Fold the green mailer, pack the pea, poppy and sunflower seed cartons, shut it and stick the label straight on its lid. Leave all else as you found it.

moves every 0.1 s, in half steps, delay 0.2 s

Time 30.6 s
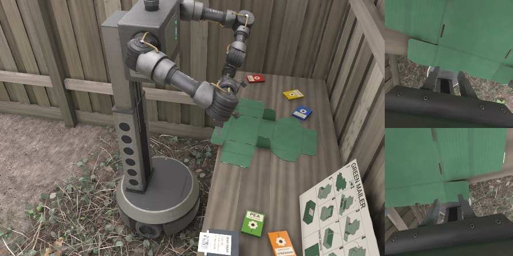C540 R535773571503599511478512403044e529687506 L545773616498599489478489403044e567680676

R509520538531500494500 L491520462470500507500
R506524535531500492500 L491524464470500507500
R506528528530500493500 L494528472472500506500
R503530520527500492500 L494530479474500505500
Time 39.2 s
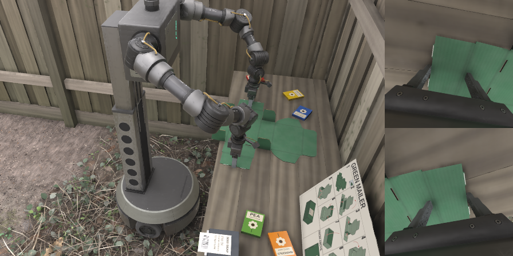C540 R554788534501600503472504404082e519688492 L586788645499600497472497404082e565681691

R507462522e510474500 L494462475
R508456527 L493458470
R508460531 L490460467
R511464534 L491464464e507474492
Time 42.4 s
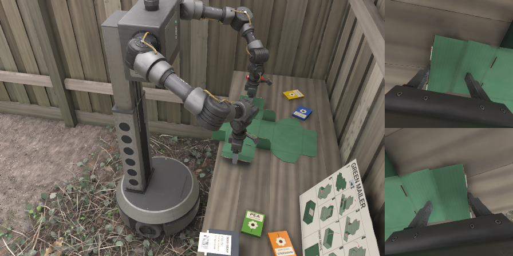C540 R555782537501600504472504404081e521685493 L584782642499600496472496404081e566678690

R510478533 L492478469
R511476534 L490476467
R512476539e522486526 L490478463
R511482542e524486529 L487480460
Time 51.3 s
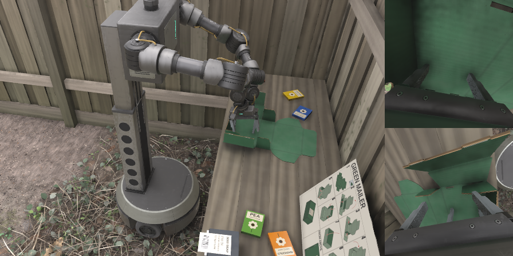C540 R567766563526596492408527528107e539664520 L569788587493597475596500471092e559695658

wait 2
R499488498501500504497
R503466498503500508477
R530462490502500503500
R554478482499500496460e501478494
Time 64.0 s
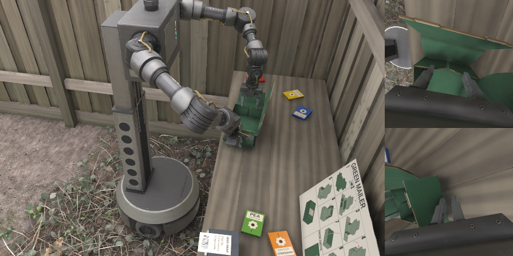C540 R558771547535584542474551418015e506677475 L578771618501600499595499470068e568672670

R514492539528500491500
R514494535520500493500
R512498529510500497500
R512500529504500499505
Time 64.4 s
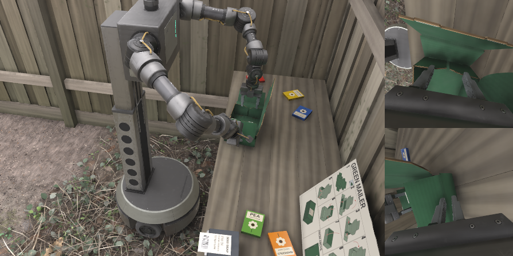C540 R561769554540572556478567429015e503682474 L578771618501600500595499470068e568672671

R512506533
R513510538500500500523
R511506532
R512496533498498501513 L497520502
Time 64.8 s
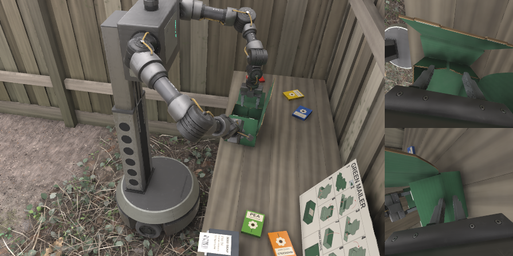C540 R563769560541569559479571432026e505685477 L578771618501600500595499470068e568672671

R511496524485500506500
R509498518470500510503e559462538
R507502512461500512500e571452552
R504506509460500513500e574450562
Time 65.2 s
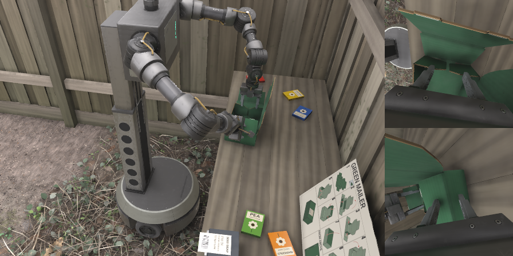C540 R564769565540571558478568430046e509685480 L578771618501600500595499470068e568672671

R504508509460500513500e572458573
R505510506458500514503
R505510504458500514500
R505510504458500514500
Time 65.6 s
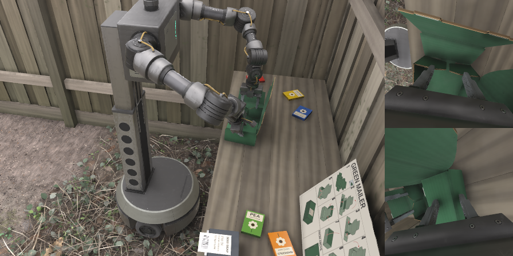C540 R564769567534586538474547416049e522676491 L578771618501600500595499470068e568672671

R506512501460500513500
R506512501461500512500
R503512498466502511500
R503512498469502508493
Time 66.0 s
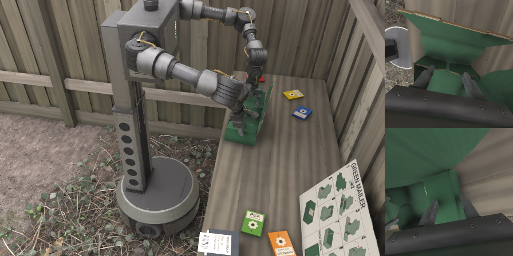C540 R565771568526596514471521407052e534670509 L578771618501600500595499470068e568672671

R501520494478500504500
R501528492488500497486
R499536488494500489500
R498538491495500486496
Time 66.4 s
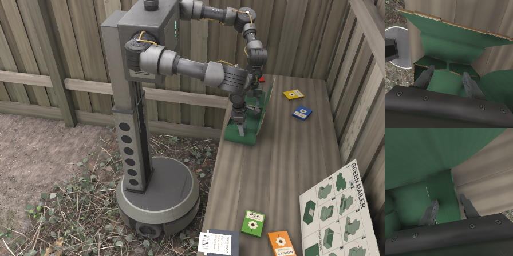C540 R565773568521597494470500405044e540670524 L578771618501600499595499470068e568672671

R500536493495500486500
R499536496495500486500e498526511
R500532497496500488500e498522511
R498532494496500491483
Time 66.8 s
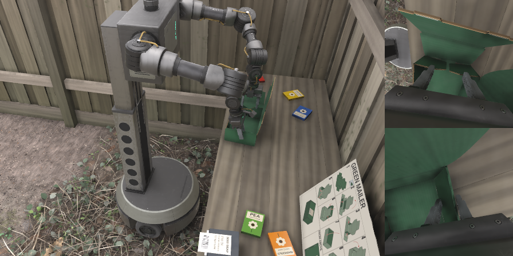C540 R564779567529595491470500405035e539675525 L578771618501600500595499470068e568672671

R499522488498500494500
R498514487499500498490e492518483
R499512486500500500490
R498508487498500501492
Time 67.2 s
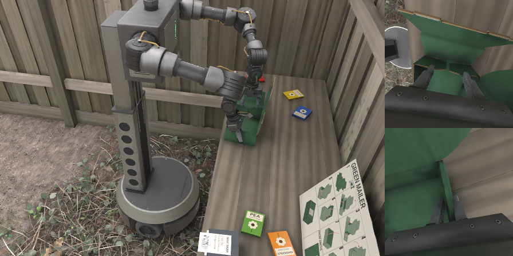C540 R564784565536592489470500405017e538679525 L578771618501600500595499470068e568672671

R499506488498500501494
R500506490500500503495
hold
hold
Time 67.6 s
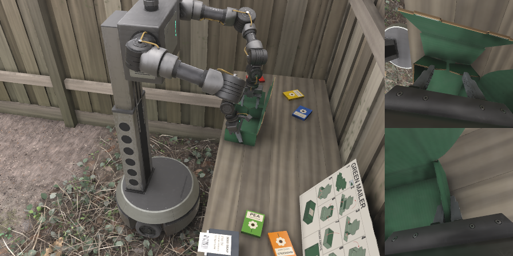C540 R563784564537592489470500405009e538680524 L578771618501600499595499470068e568672671

hold
hold
R503512490501500502508
R506518491
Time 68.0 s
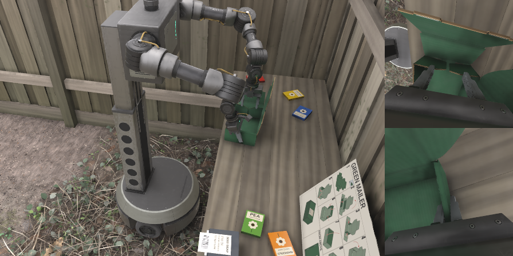C540 R563784564536592489470500405009e538680524 L578771618501600499595499470068e568672671

R507528490
R507534490500502503508
R506534491
R507532490e490530493
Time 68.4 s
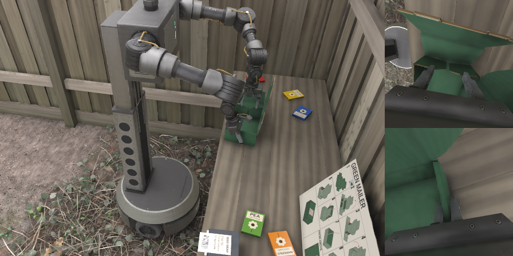C540 R564786564535593489470500405009e537681524 L578771618501600499595499470068e568672671

R507528490
R509526488498500494500
hold
hold
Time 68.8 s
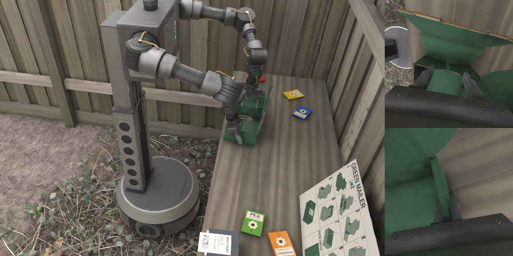C540 R563787564533594490470500405010e537683523 L578771619501600499595499470068e568672670

R511514492497500492490 L499478506500508500496e504474509
R514504495 L500438507499518498478
R514502495497498492500 L507420510494536495500
R510502497 L505434514490554493470
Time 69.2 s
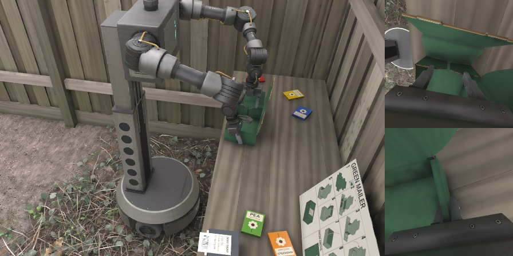C540 R563787564533594490470500405010e537683523 L578768619501600499594499467062e568671671

L504448519487568490500
R503504498498500497500 L506458521486572488479
L511466524488572487500
R503504498 L515474534486572485497e490470573
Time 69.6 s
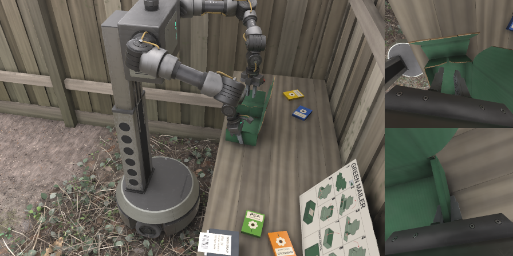C540 R565787564535593490471500404009e537683523 L579755622505599491575490435018e569660681

L518484544488574481500
L521492554489572478500
L524498559490572477500
L528500561490570477493
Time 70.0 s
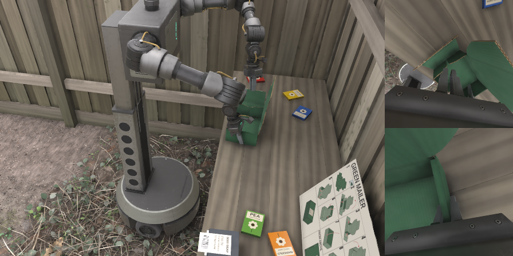C540 R565787564534593490471500404009e537682523 L582751629509597479534478408007e567654695

L527510562487566480500
L526522561484558482500
L522546553480538490500
L519568538478520497507e475554546
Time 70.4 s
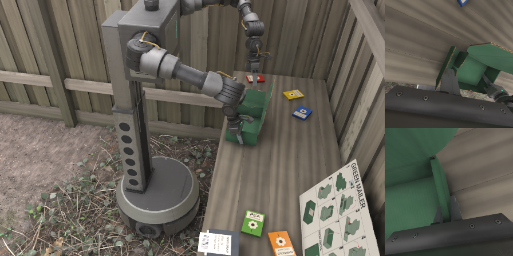C540 R565787564534593490471500404009e537682523 L587751641511594467486469406000e562655712

L508584514484508502500e490558513
L501580492
L497552482497500500500
R503504498 L497522490
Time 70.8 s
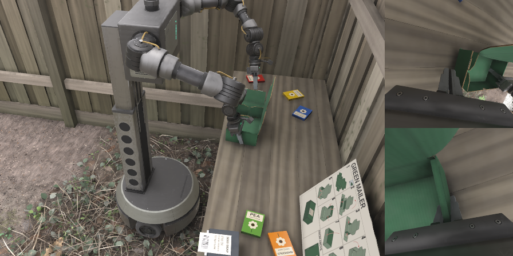C540 R565787564534593489471500404009e537683523 L590764647507589455473458413004e557664722

hold
hold
hold
hold
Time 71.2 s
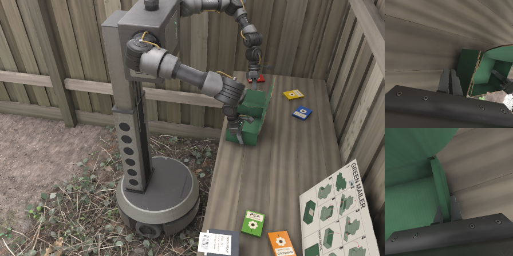C540 R565787564534593489471500404009e537682523 L589769646508589454473458414004e558669720

hold
hold
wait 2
L499524488500500500511
L496540475500498500500
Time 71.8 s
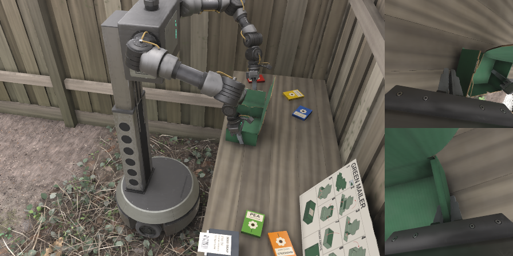C540 R565787564534593490471500404009e537682523 L589769646508589454473458413004e558669720

L489530458494498502500
L486500448488498504500
L484486449478500507500
L485482454472500509500
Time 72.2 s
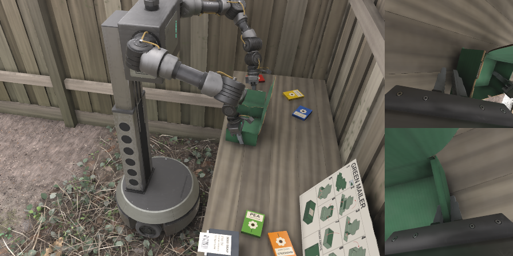C540 R565787564534594490471500404009e537682523 L588773639507587451475454415015e559674716

L487488460467500510500
L486490458467500510500
L488494461473502508500
L488496464480502507500
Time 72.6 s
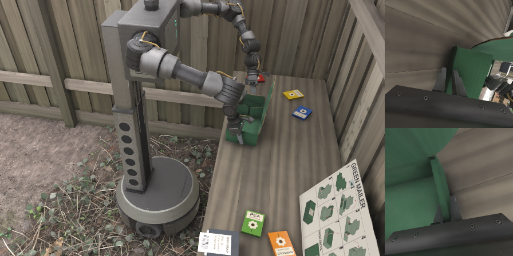C540 R565787564534594490471500404009e537682523 L586770632503577436478439424015e557677718

L490500470490500503500
L490502470496500501505
L489508466
L488514461501500502522e513508470
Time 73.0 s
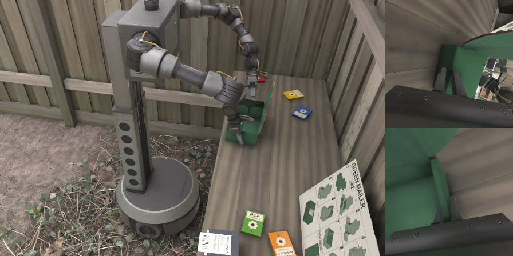C540 R565787564534594490471500404009e537682523 L584769625501569428480429432015e555682718

L490510467
L490498470503500500512
L492496476516502495500
L494496482530502490503
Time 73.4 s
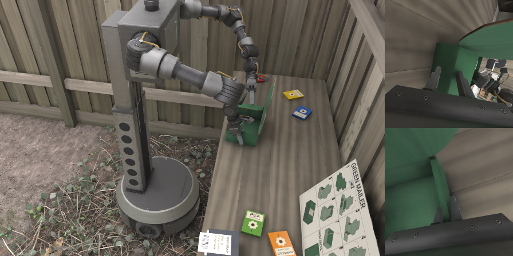C540 R564787563533594489471499404009e537683522 L582770619500569428480429432044e557683714

L498500487539500488500
L498504491540500487500
L500506493540500487500
L498508494542500489503
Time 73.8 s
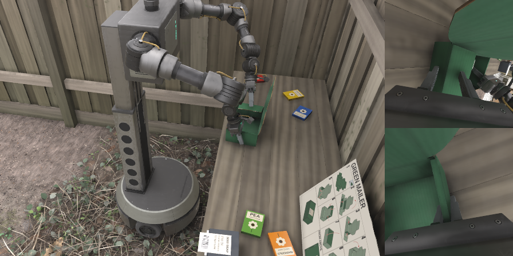C540 R565787564534594489471499404009e537682523 L581769616505583444476447419049e563677705

L499510496542500489500
L499510496542500489500
L500510497540500487500
L502510499537500490500e509480398
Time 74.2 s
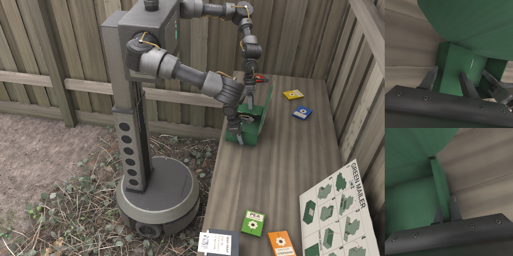C540 R565787564534594489471499404009e537682523 L580771615512594468472472408052e567671689

L503512500534500489500e504480402
L502512503530500490493e498492411
L504518505520500490500
L503526508507500490486
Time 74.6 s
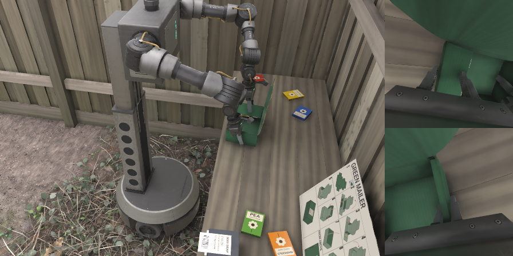C540 R565787564534594489471500404009e537682523 L580773614519598490471495404052e568668671

L503536510499500488500
L500538510495500486494
L502538509495500486496
L500534507496500485500
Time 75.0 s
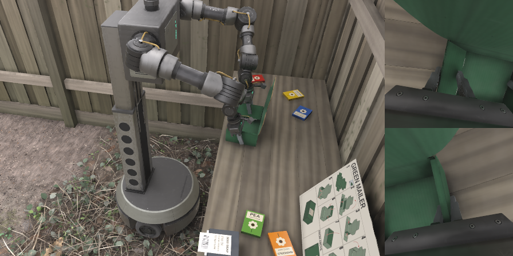C540 R565787564533594489471500404009e537682523 L581778616527596492471500404033e568672669

L502532506498500487500
L500528507497500490483e494532512
L502522513
L506512518500500497467
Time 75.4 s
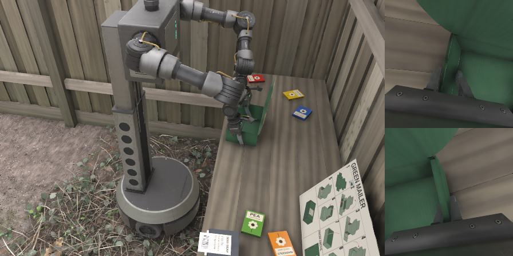C540 R565787564534594490471500404009e537682523 L581783616534593489471500404035e567676670

L505506514
L503504508
hold
hold
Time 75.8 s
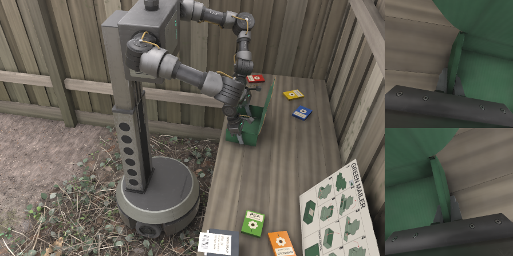C540 R565787564534594490471500404009e537682523 L581785619536593489471500404009e567679673

hold
hold
hold
L505508504500500500508
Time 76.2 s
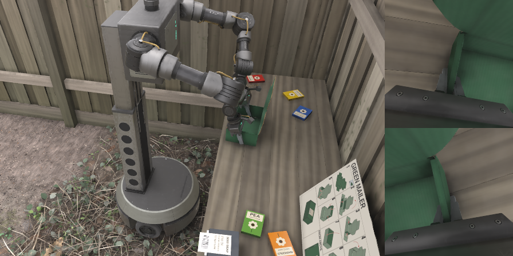C540 R565787564534594490471500404009e537682523 L581785619536593489471500404009e567679673

L508516501
L508524501
L508532504500500500508e492534509
L508534504e491536512
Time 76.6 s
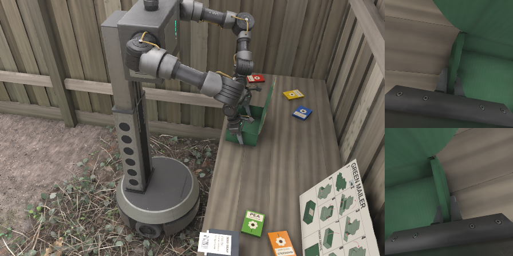C540 R564787564533594490471500404009e537683523 L581785619536593489471500404009e567679673

L508534504e490538513
L510532503499500496508
hold
hold
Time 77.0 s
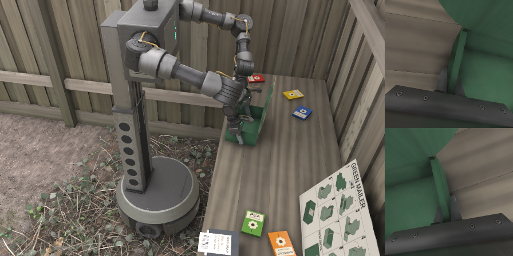C540 R564787564533594490470500405009e537683523 L581787619533594490471500404010e566682674

hold
R510494500498498494512 L512512503496498491512
R513484500498498494523 L512494503497498490522
R514460499498498494500 L513464500
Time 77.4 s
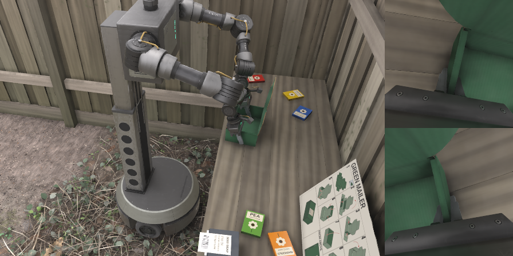C540 R564787564533594490470500405009e537683523 L581787619532594490471500404016e566683674

R508438501499498496513 L507432500497500492505
R503408500 L500402500
R495396496503498498511 L494390505497500500512e514418519
R489402478512496499500 L484396519492498503500
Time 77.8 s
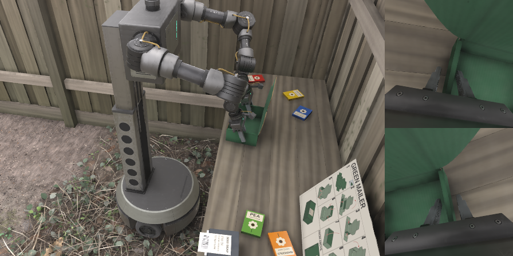C540 R567775564536593490472501404036e538675521 L582776619535593489472499404037e567676678

R478418461522492499511e462434393 L472412539490494507511
R460438440526490498500e434454359 L459434566489492508500
R442452429523490498512 L451450582487492510510
R429460418519490508500 L450462597483492518500
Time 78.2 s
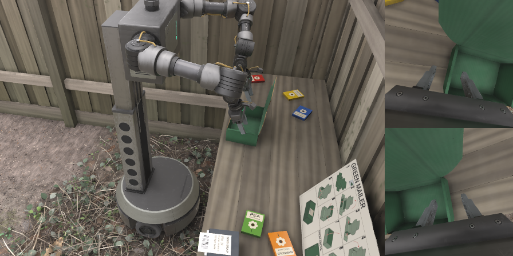C540 R564759559537593500475510404058e535664510 L579759624533593485474494404060e568665685

R431464424515490516500 L458466594481492524500
R456476451509492516500 L475480566486496518500
hold
hold
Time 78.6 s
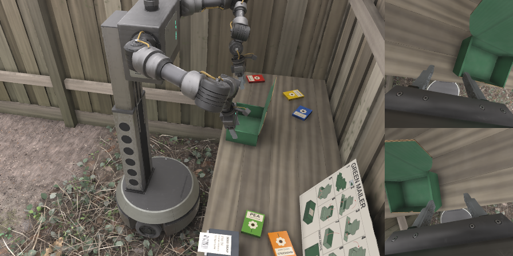C540 R551751544532594514481520404070e518658483 L570751642523594476481481404070e562659711

hold
hold
hold
R497498502 L498498504
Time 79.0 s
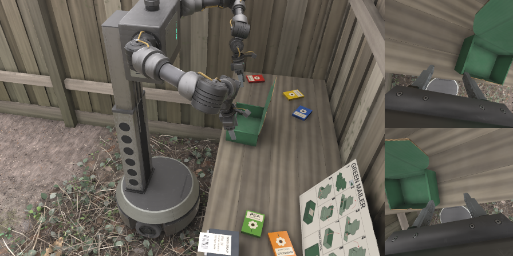C540 R550751543529594515481521404070e514657480 L570752643522594475481479404070e560659716

R496498501 L496498505
hold
R499500498
hold
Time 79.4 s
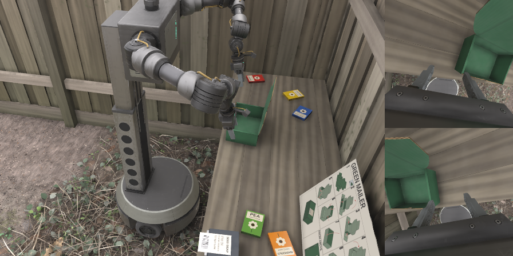C540 R549751543529594515481521404070e514657480 L569751644522594475481479404070e560659717

hold
hold
B506500500
B519500500
B531500500
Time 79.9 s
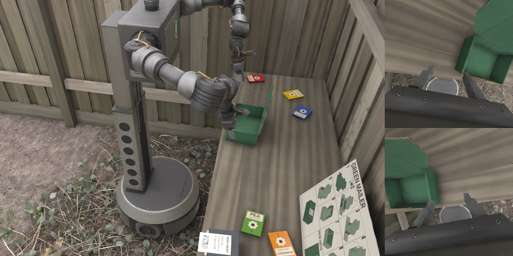C540 R549751543529594515481521404070e515657480 L569751644522594475481479404070e560659717

L509506498500500503500 B534500500
R509506498 B524500500
hold
L487492502
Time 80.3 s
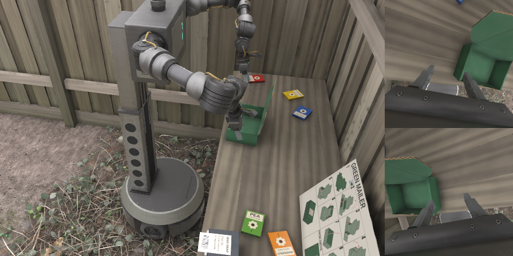C540 R559751541530594515481521404070e524657478 L579751642522594475481479404070e570659715

hold
hold
hold
hold
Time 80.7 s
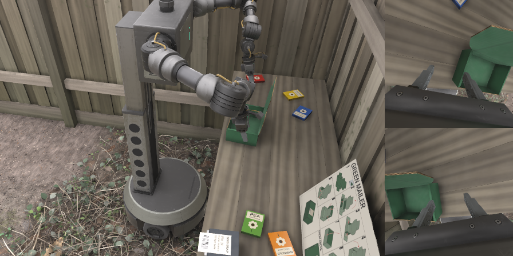C540 R561751541530594515481521404070e526657477 L580751642522594475481479404070e572659715

hold
hold
hold
hold
